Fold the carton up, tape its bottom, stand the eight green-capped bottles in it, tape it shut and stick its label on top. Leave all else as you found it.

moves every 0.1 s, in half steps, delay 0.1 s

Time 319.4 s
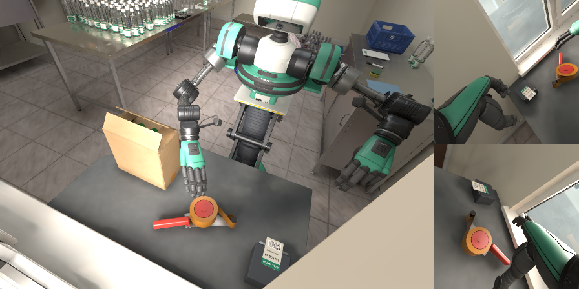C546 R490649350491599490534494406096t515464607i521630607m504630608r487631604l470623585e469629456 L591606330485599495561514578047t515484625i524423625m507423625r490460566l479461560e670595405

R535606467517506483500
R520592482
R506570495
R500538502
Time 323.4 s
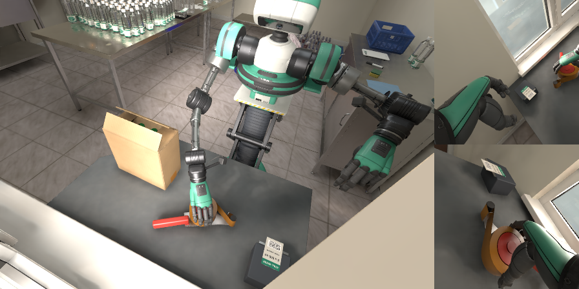C546 R500686342500600499531499405096t500487620i522609621m504606623r486601620l470591608e485634449 L591606330485599495561514578047t515484625i524423625m507423625r490460566l479461560e670595405

R500440502 L438502523505496508500
R496406500 L409504535509494513500
R492388505496498504500 L392504543511492515500
R485378513491496507500 L382502546513492517500e447524460
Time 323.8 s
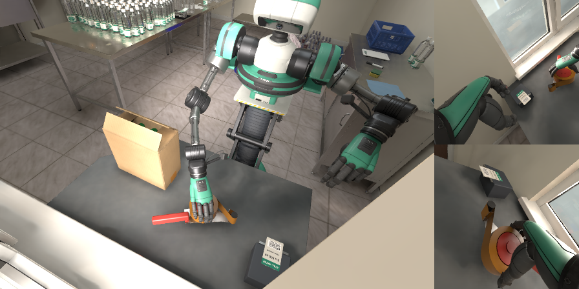C546 R500677343500600500531500405096t501487620i521608621m504606623r486601620l470590608e482633449 L580607334480598498558514580047t515484625i524423625m507423625r490460566l479461560e666598401

R476374522489494513500 L380502546513492517500
R470370528487492515500 L382502546511492517500
R467370531485490517500 L382506548511490517500
R465372533484490519500 L382504546512490519500
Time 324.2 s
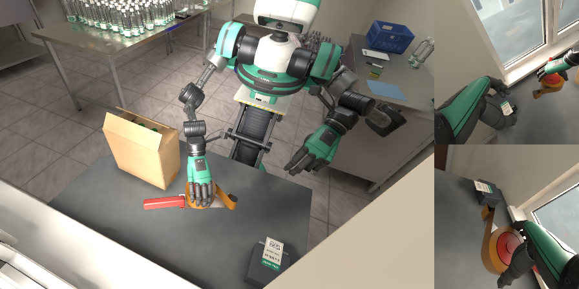C546 R495653346492599493534496406096t501487620i521608621m504606623r486601620l470590608e475629451 L556608343469595505552513584047t515484625i524423625m507423625r490460566l479461560e654603393

R463370535484490519500 L382504546512492519500
R459376541482488523500 L382504546513492517500
R450384548478486526500 L384504547511490517500e414518477
R435404561471482534500 L384504547511490517500e413518481
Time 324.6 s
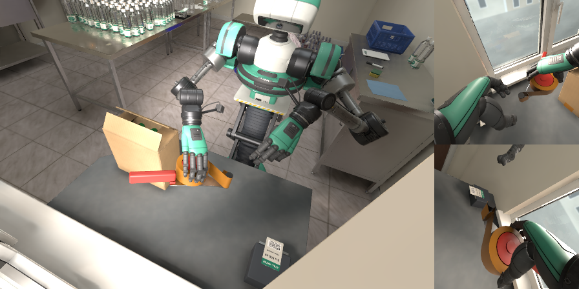C546 R487628353481596481542490410096t501487620i521608621m504606623r486601620l470590608e467624454 L532608352457590510545511588047t515484625i524423625m507423625r490460566l479461560e638609387

R424420570467480539500e435490587 L386504545511492517500e413518489
R418438575464478541500 L402504540509494515500e422516496
R415442577462478543500 L425502530507494513500e442510499
R415450577462478543500 L460502517
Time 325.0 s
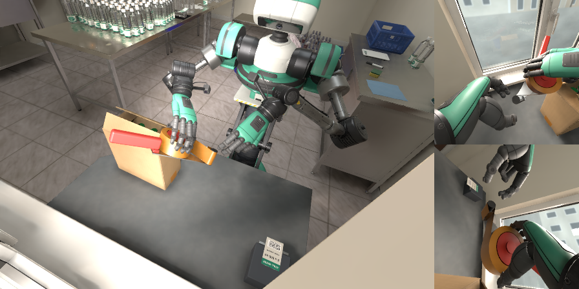C546 R473612364462582457556484419096t501487620i521608621m504606623r486601620l470590608e455621470 L509609361447584515539509592047t515484625i524423625m507423625r490460566l479461560e621612384

R415450577464478543500
R416450573464478543500
R418452571464478543500e488460642
R420452570464478543500e513498611
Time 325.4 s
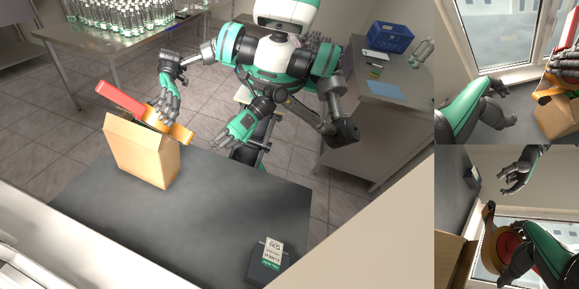C546 R455602378451555433573483434096t502487620i521608621m504606623r486601620l470590608e447617498 L504609363444582515537509592047t515484625i524423625m507423625r490460566l479461560e616613384

R414452571464478543500e534542573
R412456571464480541500
R412460567467484537500
R427466554471486532500
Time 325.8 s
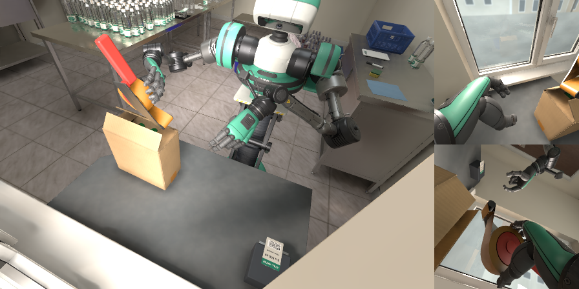C546 R437590393453518414587493451096t502487621i521608621m504606623r486601620l470590608e454625515 L504609363444582515537509592047t515484625i524423625m507423625r490460566l479461560e617613384

R447474540478490524500
R470486522487494513500
hold
hold
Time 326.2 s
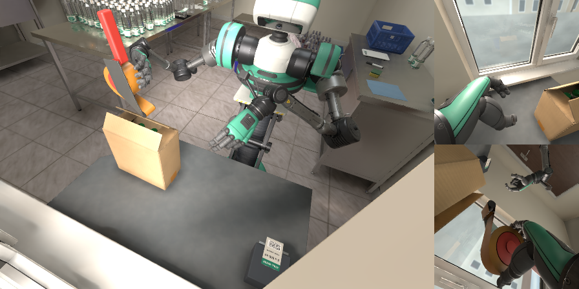C546 R429585400458500409591500458096t502487621i521608621m504606623r486601620l470590608e457630513 L504609363444582515537509592047t515484625i524423625m507423625r490460566l479461560e617613384

R500498500
hold
hold
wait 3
B500498500
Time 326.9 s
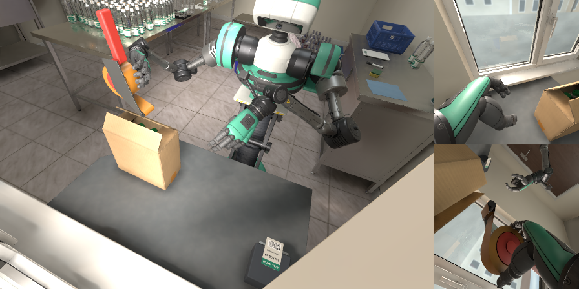C546 R428585400457500410590500457096t502487621i521608621m504606623r486601620l470590608e457631513 L504609363444582515537509592047t515484625i524423625m507423625r490460566l479461560e617613384

B500492500
L502498502 B500482500
B501471500
R492500505 B501462500
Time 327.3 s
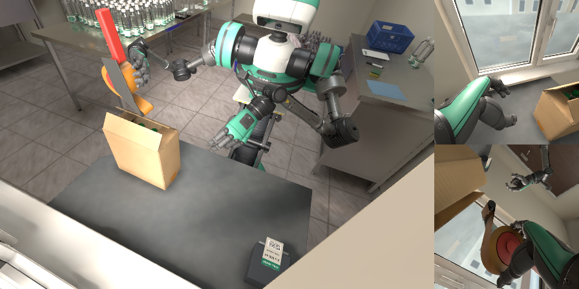C546 R427585401457500410590500457096t502487621i521608621m504606623r486601620l470590608e454631514 L503609364444581515537509592047t515484625i524423625m507423625r490460566l479461560e614613385

B501454500
B501448500
B501444500
B501443500
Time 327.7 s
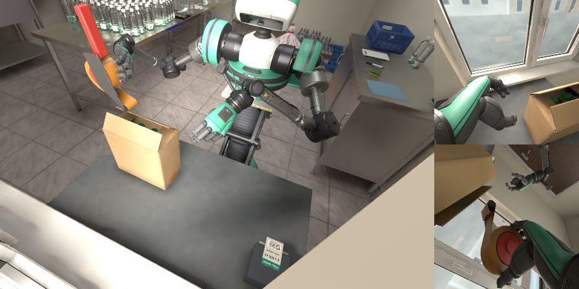C546 R409585407457500410590500457096t502487621i521608621m504606623r486601620l470590608e438631521 L486609371444582515537509592047t515484625i524423625m507423625r490460566l479461560e598613392

B500443500
B501445499
B501449499
B501456500
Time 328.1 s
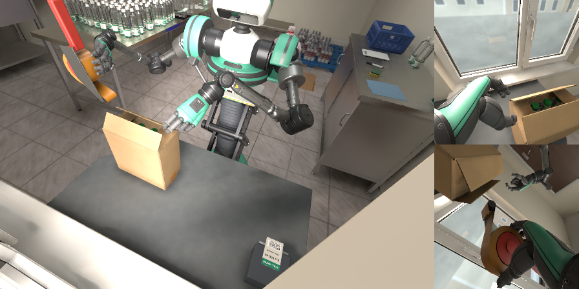C546 R385585418457500410590499457096t502487621i521608621m504606623r486601620l470590608e413631531 L462609381444582515538509592047t515484625i524423625m507423625r490460566l479461560e572613402

B500464500
B500473500
L508498499 B500484500
hold
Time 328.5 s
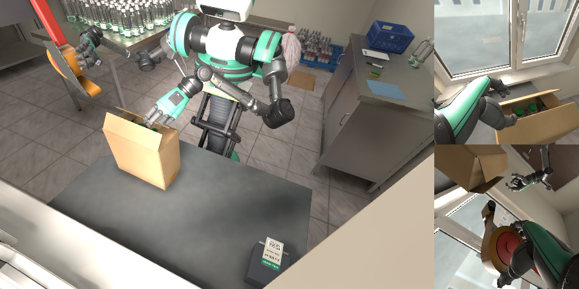C546 R373586423457500410590499457096t502487621i521608621m504606623r486601620l470590608e403631535 L449609386445582515538509592047t515484625i524423625m507423625r490460566l479461560e563613406

hold
hold
hold
hold
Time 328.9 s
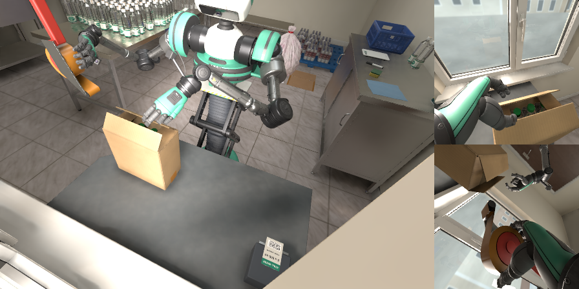C546 R373585423457500410590500457096t502487621i521608621m504606623r486601620l470590608e402631536 L449609386444582515537509592047t515484625i524423625m507423625r490460566l479461560e561613407

hold
hold
hold
hold
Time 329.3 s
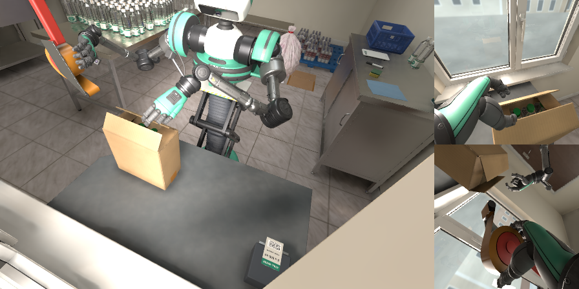C546 R372585423457500410590500457096t502487621i521608621m504606623r486601620l470590608e402631536 L449609386444582515538509592047t515484625i524423625m507423625r490460566l479461560e561613407

hold
R502524502
R504552504
R506580504
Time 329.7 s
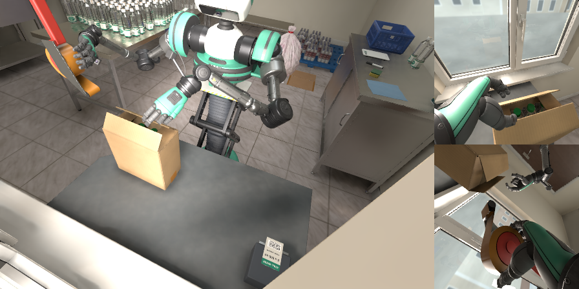C546 R373588423457500410590500457096t502487621i521608621m504606623r486601620l470590608e404634536 L449609386444582515537509592047t515484625i524423625m507423625r490460566l479461560e561613407

R508590505
R510600503e551542514
R508598503502500500500
R506582504
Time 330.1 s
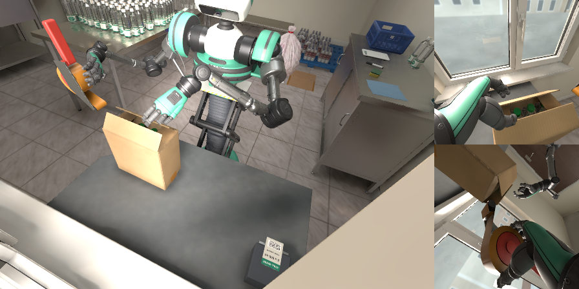C546 R374604424457499410590499457096t502487621i521608621m504606623r486601620l470590608e412641538 L449609386444582515537509592047t515484625i524423625m507423625r490460566l479461560e561613407

R506560504
R504532502
R502512500
hold
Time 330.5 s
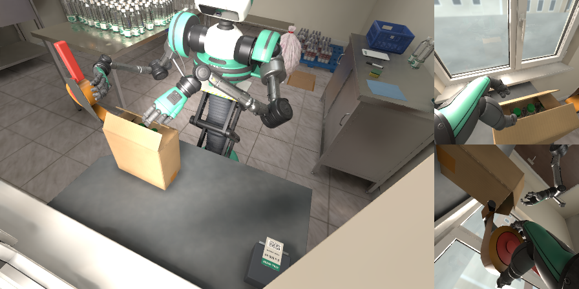C546 R375618424457500410590500457096t502487621i521608621m504606623r486601620l471590608e419645539 L449609386444582515537509592047t515484625i524423625m507423625r490460566l479461560e561613407

R502496500
hold
L504516500
L508546497
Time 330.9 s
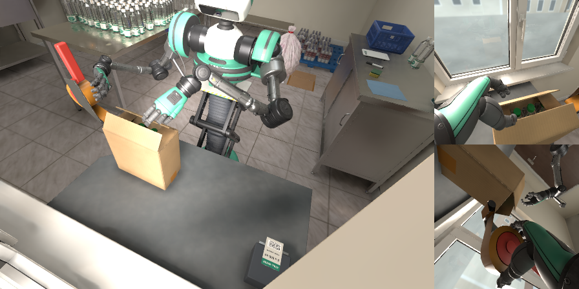C546 R375618424457500410590500457096t502487621i521608621m504606623r486601620l471590608e419645539 L449609386444582515537509592047t515484625i524423625m507423625r490460566l479461560e561613407

L510566497
L512564503
R506500499498502502500 L509552507
R516506495 L505548508
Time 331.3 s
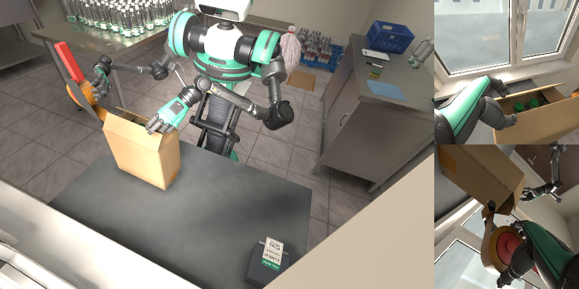C546 R375618424457500410590500457096t502487621i521608621m504606623r486601620l471590608e419645539 L450619386444582515538509592047t515484625i524423625m507422625r490460566l479461560e565618409

R525510492496502504500 L503548506
R529510490496504504500 L502552504m499502500
R527510490 L502548502t497499500
R527508488498502502500 L500536500t496501500m498500501
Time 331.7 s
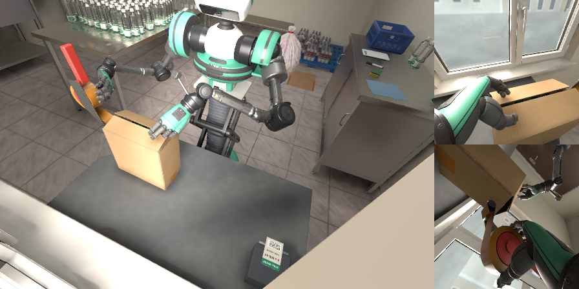C546 R379619423455497411589501455096t502487621i521608621m504606623r486601620l470590608e422647540 L451626387443581514538510592045t518483624i524423625m508423624r490460566l479461560e568621411

R527504486 Lt495503500
R527502486 Lt494504500m498499502
R521500488 Lt494505500m498498502
Lt493505500m498498502
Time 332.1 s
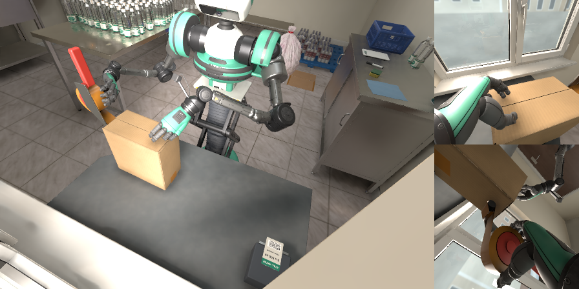C546 R385620421454496411589501454096t502487621i521608621m504606623r486601620l470590608e425649540 L451628387443581515538510592043t518481624i524423625m507424624r490460566l479461560e568622412

R502498496 Lt493506500
Lt492507500m498497501
Lt492507500
Lm498496502
Lt491508500
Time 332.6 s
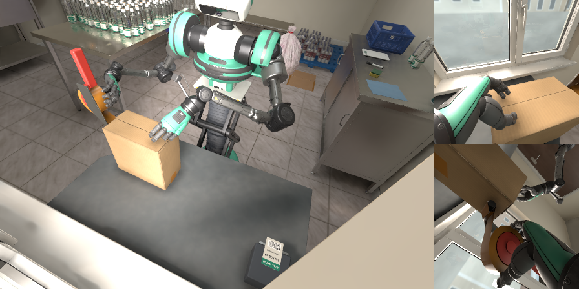C546 R386621420455496411589501455096t502487621i521608621m504606623r486601620l471590608e425649540 L451628387443581514538510592043t517481624i524423625m506424625r490460566l479461560e568622412

R500500498 Lt491509500m499495502
R500500496 L502520498
Lt491509500
Lt491510500m499494502
hold
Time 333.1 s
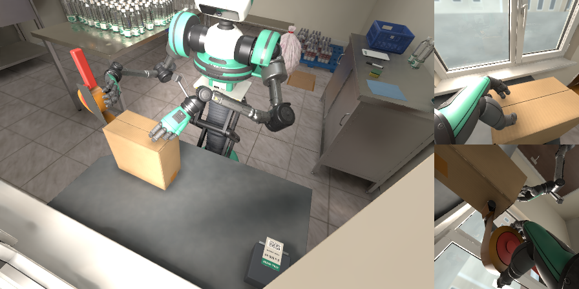C546 R386621420455496411589501455096t502487621i521608621m504606623r486601620l471590608e425649540 L451628387443581514537510592044t516482624i524423625m506424625r490460566l479461560e568622412

Lm500493502
Lt490510500
R506500495 Lt490511500m500492502
R511500493
R511498493
Lt489512499
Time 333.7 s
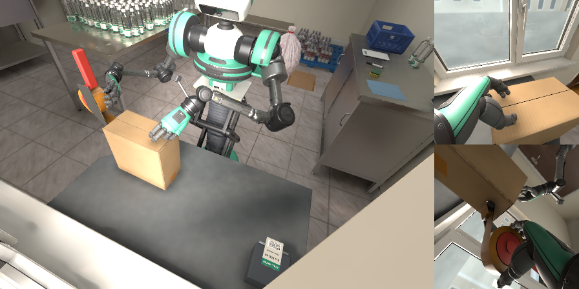C546 R387621420454496411589502454096t501487620i522608622m504606623r486601620l471590608e426649540 L451628387443581514537510592045t516482625i524423625m506422626r490460566l479461560e568622412

hold
Lm499494501
Lt489512499
R504492496 L502522500t489513499
R504476496e484490503 L502526500m499495501
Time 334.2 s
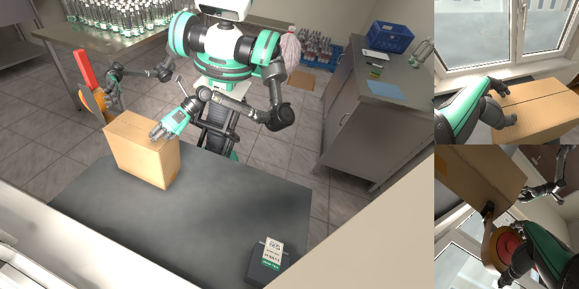C546 R387621420454496411589502454096t500487620i523608622m505606623r486601620l470589609e425649540 L451628387443581515537510592046t516483624i524423625m506421625r490460566l479461560e568622412

R504460496
R504454496500500500500 Lt489513498m499496501
R504452496500500502500 Lt488514498
R504452496500500502500 Lm499497501
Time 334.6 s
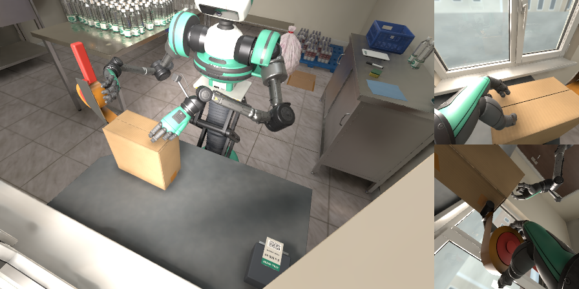C546 R387614419454496411589503454096t500487620i523608622m505606623r486601620l470589609e421647540 L451628387443581515537510592047t516483624i524423625m506421625r490460566l479461560e568622412

R506454497502500502500 Lt496501500i500502500m500501500r500500499
R508458495502500504500 Lt499489499i500507499m500507499r500500497l500500498
R513466491501500506500 Lt500478496i499512498m499512497l501500497
R519474488501500506500 Lt500477496m498514497r500500497
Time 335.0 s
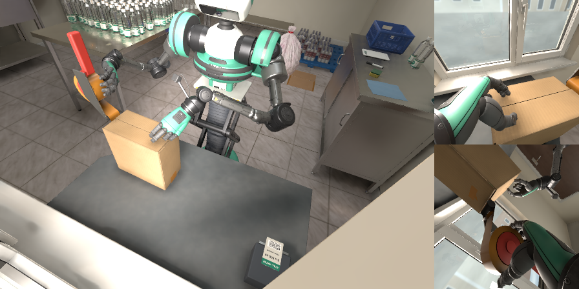C546 R389605419455495411589507455096t501487620i522608621m505606623r486601620l470589609e415642539 L451629387443581514537510592036t518476623i523429624m508420625r490460564l479461558e568623412

R523486486503500506500 Lt498488498i500503500m498511498r500500497l501499497
R525496486503500508500 Lt498503501i500496501m498507500r500500497
R523506490503500506500 L502520502t497511503i501494502m498504501r500500497l500500498
R513514493 Lt497513503i500494501m498503501r500500497l500500498
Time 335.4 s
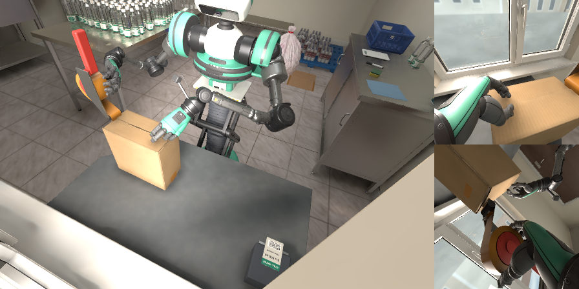C546 R393603416455495411588512455096t501487620i522608621m505606623r486601620l470589609e413641539 L451629387443581513537511592022t519464620i523431624m508423624r490460561l479460555e569623412

R504516498 Lt497514504i500496501m498502501l500500498
R500510498500498500500 Lt497512502i500497500m498501501r500499499l500499499
Lt498509501i500497500
Lt498509501r500499502l500500502
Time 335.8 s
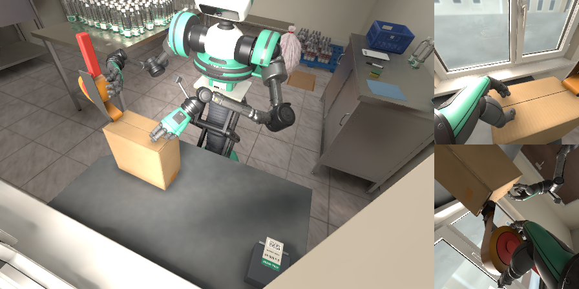C546 R394605416455495411588512455096t501487620i522608621m504606623r485601620l469588609e414641540 L451629387443581513537511592034t518473623i523426625m508422624r490460559l479460553e569623412

Lt497508501m498501501r500500503
R504502496502500502500 Lt497508501r500500503l500501503
R527498486505500510500 Li500499500r500500503
R552494472510500521500 Ll501501502
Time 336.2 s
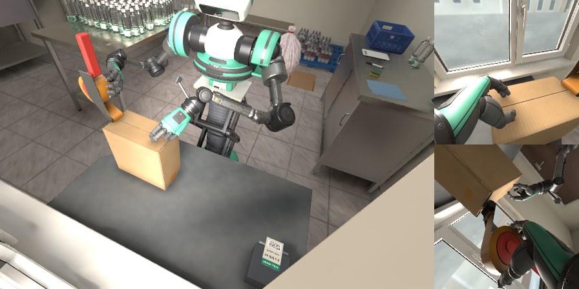C546 R395605416455496411588513455096t501487620i521608621m504606623r485600620l469588609e413641539 L451629387443581513537511592037t518475623i523424625m508422624r490459562l478460556e569623412

R571490462512500527500 Lt497508501
R578490460514500527500 Lm499501501r500500501l500500501
R580494460514500527500e475490444 Ll500500501
R580494460514500527500e482496432 Lr500500501
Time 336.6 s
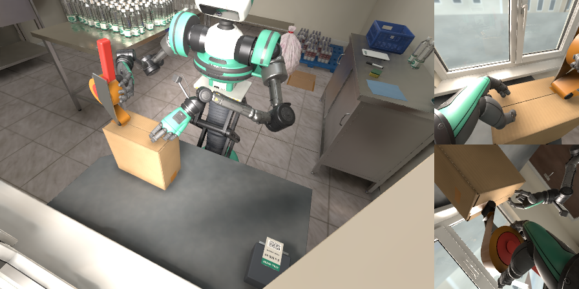C546 R409603409456495410585531457096t501487620i521608621m504606623r485600620l468588609e408638535 L451629387443581513537511592038t518476623i523423625m508422624r491459564l479461558e568623412

R580496460514500527500e488498423
R580498458514498527500e493496417 L502516500
R580500458514498527500e499498410 L513488493
R580502460514500525500 L530462480e519474488
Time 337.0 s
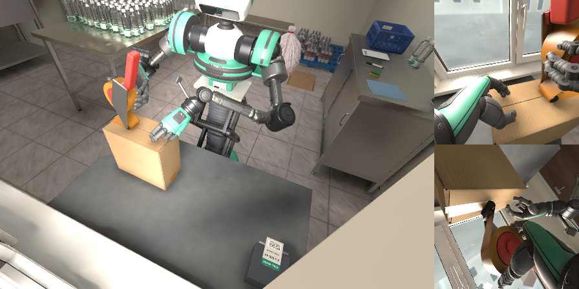C546 R424601402457495410577549460096t500487620i521608621m504606623r485600620l469588609e405637520 L451629387443581514537511592040t518477623i523423625m508421625r491459564l479461558e569623412

R580502460514500525500 L554452454t498504501e541466489
R582504461514500525500 L576464434502500500500t500502501m499499500r499500502l500500502
R584504461512498525500 L587480421502502500500
R583506463512498525500 L587484417500506500500t500501500l500500501
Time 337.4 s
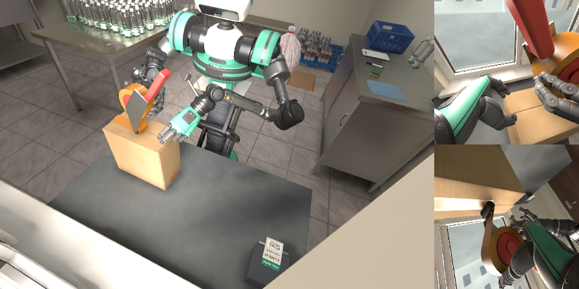C546 R442601393457495410565568465096t499487620i522608622m504606623r485601620l469589609e409635496 L465622376444582515538508592046t515484625i523423625m506422625r490459566l479461560e579616411

R581508463514498525500 L581480412498512498500
R579508462514500525500 L576474410498518496500
R579510462514500527500e551480418 L570466405498526496500
R579510462514500527500 L566462405499532494500
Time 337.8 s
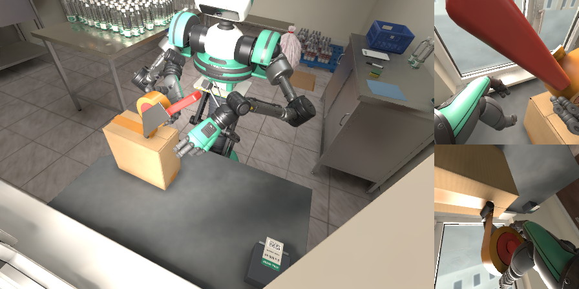C546 R456602387458495409552580472096t498487620i522608622m504606623r486601620l469589609e414632482 L479618361447583520546508588047t515484624i523423625m506422625r490459566l478461560e585613412

R579512462514498527500 L562458403497536494500
R577514462514498527500 L558458406495538494500
R575514464512500527500 L551464418494534496500
R573516468512500525500 L544470433496528496500
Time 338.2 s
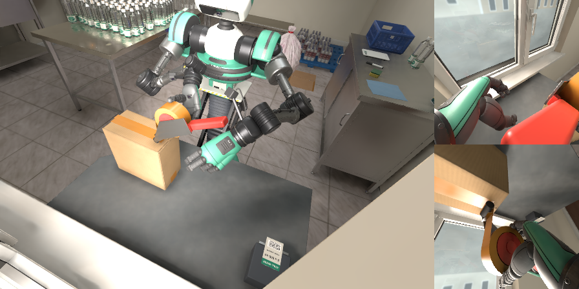C546 R471605379459496409534592481096t498487620i522608622m504606623r486601620l469589609e425626467 L492610342457585530567508574047t515484624i523423625m506422625r490459566l478461560e579605407

R562514473510500523500 L527484460498516496500
R550514478510498519500 L511494485498506498500
R540512483509498515500
R535512485507498515500
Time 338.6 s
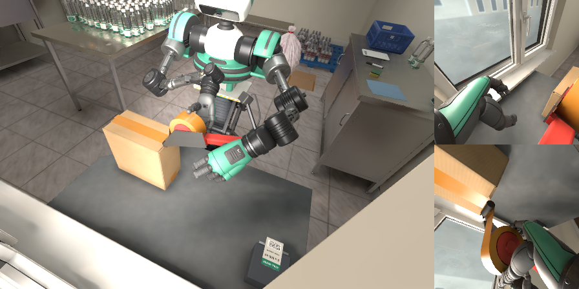C546 R483609374460497408518598489096t499488620i522609621m504607623r486601620l469589609e436620458 L496607335461586533574508567047t515484624i523423625m506422625r490459566l478461560e570597404

R527514490505500512500e517478483
R516520495505500512500e505478488
R506522499505500510500e497482494
R500520500505500508500e494486496
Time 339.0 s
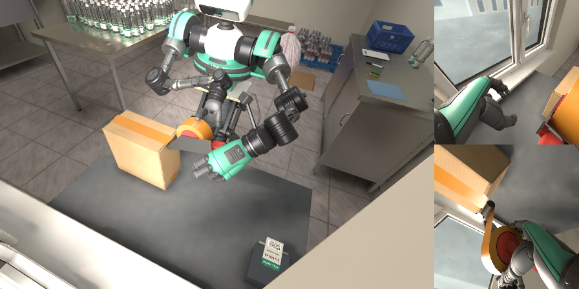C546 R488613372460497408507599493096t499488620i522609621m504607623r486601620l469589609e440615454 L496607335461586533574508567047t515484624i523423625m506422625r490459566l478461560e570598404

R490514505503500506500e484488499
R485508509502500504500e478490502
R487502507e482492503
hold
